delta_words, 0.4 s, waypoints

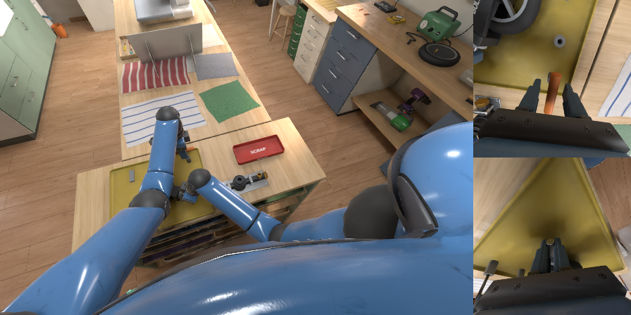R -203 803 293, -37 93 9, -22 1 -98, 13. L -236 743 477, 0 100 0, -30 0 95, 44. Base. Camera 840, 0 86 51, 100 0 0

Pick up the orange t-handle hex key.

R right 0 tipaway 0 close 13 L down 38 away 1 tipaway 0 B500500500
